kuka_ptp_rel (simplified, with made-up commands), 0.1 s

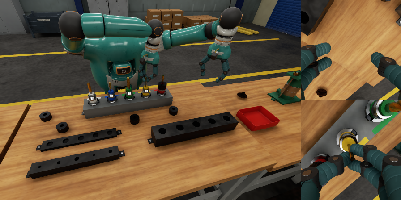R joints 142 24 -82 92 -60 91 47, 348 103 164, -1 -12 -99, -66 -75 10, 0, tips 0 -7 145, 12 7 147, -12 2 144. L joints 113 92 -63 95 -72 109 -110, 471 376 218, 0 0 -100, -81 -59 0, 56, tips 0 37 145, 12 -36 146, -12 -35 146. Torso joints 408. Base. Camera 969 -61 549, -74 22 -63, 26 96 3

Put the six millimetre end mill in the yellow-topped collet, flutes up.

R: PTP_REL {A1 0.18, A2 0.10, A3 -0.82, A4 0.40, A5 0.13, A6 -0.86, A7 -0.11}
R: GRIP(0.4)
L: GRIP(56.3)
